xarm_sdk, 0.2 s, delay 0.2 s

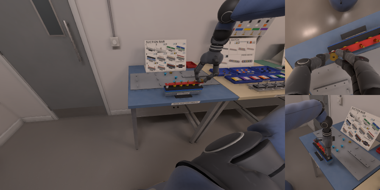R 442 -667 107, -1 0 -100, 73 69 -1, 15, tips 0 -19 176, 15 18 178, -15 19 178. Base. Camera 128 -47 428, 69 -36 -63, -47 -88 0
arm.set_servo_cartesian([442.2, -667.4, 106.7, -179.7, -0.2, 133.4])
arm.set_gripper_position(81)
arm.move_thumb(0.0, -18.8, 176.0)
arm.move_index(15.2, 17.7, 177.6)
arm.move_middle(-15.2, 18.7, 177.5)
base.move(0.0, 0.0, 0.0)

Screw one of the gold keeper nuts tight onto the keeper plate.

arm.set_servo_cartesian([442.4, -666.7, 106.9, -179.7, 0.1, 90.6])
arm.set_gripper_position(0)
arm.move_thumb(0.0, -12.0, 173.1)
arm.move_index(15.2, 9.6, 174.8)
arm.move_middle(-15.2, 9.9, 174.8)
